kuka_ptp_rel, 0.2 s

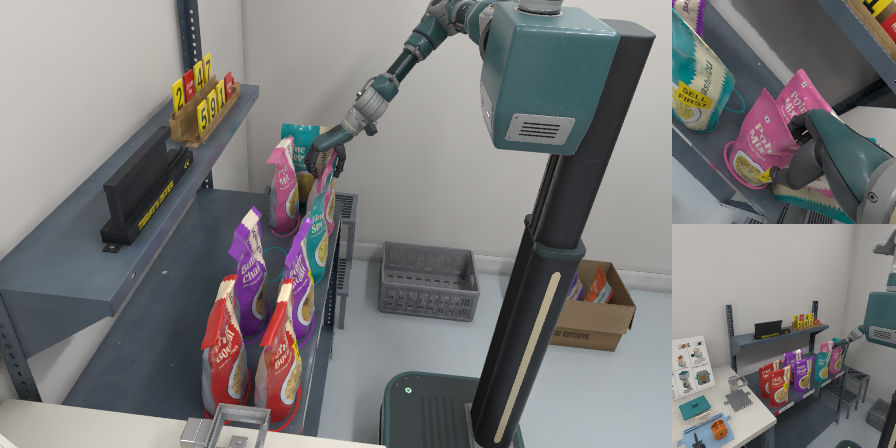R joints 76 79 -122 113 10 -22 76, 427 -306 171, 5 1 -100, 97 26 5, 42, tips 14 16 124, 21 72 124, 4 73 125, -12 71 122, -28 75 109. Torso joints 787. Base. Camera 316 970 850, 5 -83 -55, -99 -9 5

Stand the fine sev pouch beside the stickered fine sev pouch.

PTP_REL {A1 0.48, A2 0.22, A3 -0.28, A4 0.16, A5 0.69, A6 0.32, A7 -0.96}
GRIP(66.9)
SET_thumb({thumb_x 1.5, thumb_y -2.7, thumb_z 0.9})
SET_index({index_x -0.3, index_y 9.9, index_z 2.0})
SET_middle({middle_x 0.0, middle_y 11.2, middle_z 0.3})
SET_ring({ring_x 0.0, ring_y 10.9, ring_z 1.0})
SET_little({little_x -0.4, little_y 9.7, little_z 0.3})
